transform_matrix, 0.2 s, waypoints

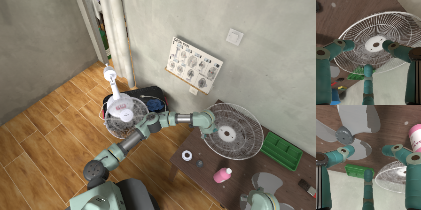R 711 -205 937, 34 0 -94, -1 100 0, 56, tips 0 -36 146, 31 18 147, -31 18 147. L 708 217 938, 34 0 -94, -1 100 0, 56, tips 0 36 146, 31 -18 146, -31 -18 146. Base. Camera 228 -67 1949, 23 49 -84, 91 -42 0
right matrix: -0.941 -0.005 0.339 0.711 -0.005 1.000 0.003 -0.205 -0.339 0.001 -0.941 0.937; gripper: 0.056; thumb: 0.000 -0.036 0.146; index: 0.031 0.018 0.147; middle: -0.031 0.018 0.147
left matrix: -0.941 -0.007 0.339 0.708 -0.006 1.000 0.005 0.217 -0.339 0.002 -0.941 0.938; gripper: 0.056; thumb: 0.000 0.036 0.146; index: 0.031 -0.018 0.146; middle: -0.031 -0.018 0.146
base: 0.000 0.000 0.000

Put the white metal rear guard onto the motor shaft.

right matrix: -0.940 -0.006 0.340 0.711 -0.006 1.000 0.002 -0.204 -0.340 -0.001 -0.940 0.938; thumb: 0.000 -0.036 0.147
left matrix: -0.940 -0.008 0.340 0.708 -0.007 1.000 0.005 0.218 -0.340 0.002 -0.940 0.938; index: 0.031 -0.018 0.147; middle: -0.031 -0.018 0.147
base: 0.039 -0.033 0.080
